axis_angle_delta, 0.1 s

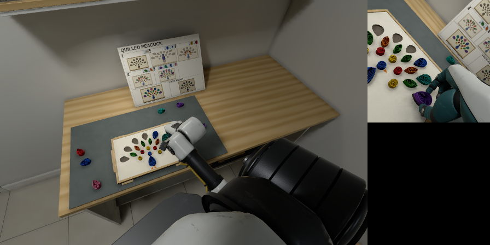R 382 -277 43, 0 0 -100, 100 -8 0, 11, tips 15 30 124, 15 67 125, 7 44 69, -10 41 61, -21 40 55. Base. Head -40 52. Camera 55 -52 700, 45 -40 -80, -65 -76 1

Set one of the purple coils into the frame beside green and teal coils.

position: 0.1 0.1 -0.2; rotation: 0.06 -0.01 -1.00 1.0; gripper: 0.0; thumb: 0.0 0.4 -0.1; index: 0.0 -0.4 -0.1; middle: 0.0 0.0 0.0; ring: 0.0 0.0 0.0; little: 0.0 0.0 0.0
base: 0.0 0.0 0.0
